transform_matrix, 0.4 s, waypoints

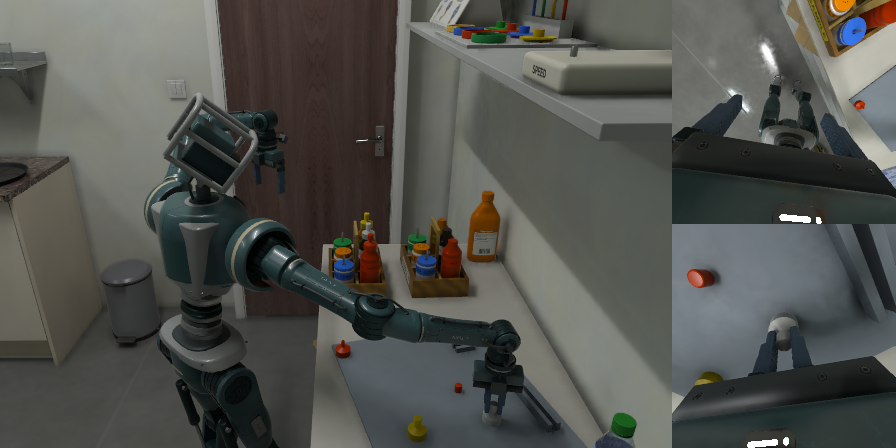R 319 -738 49, 0 0 -100, 54 -84 0, 18. L 334 114 407, 0 0 -100, 0 -100 0, 110. Base. Camera -642 -1172 982, 64 65 -41, 71 -71 -1
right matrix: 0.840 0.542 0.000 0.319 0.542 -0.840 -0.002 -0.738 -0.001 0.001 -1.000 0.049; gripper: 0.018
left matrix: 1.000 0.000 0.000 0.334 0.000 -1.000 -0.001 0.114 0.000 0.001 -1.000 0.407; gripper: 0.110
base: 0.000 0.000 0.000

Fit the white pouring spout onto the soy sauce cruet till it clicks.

right matrix: 0.840 0.542 0.001 0.319 0.542 -0.840 -0.002 -0.738 0.000 0.003 -1.000 0.062; gripper: 0.000
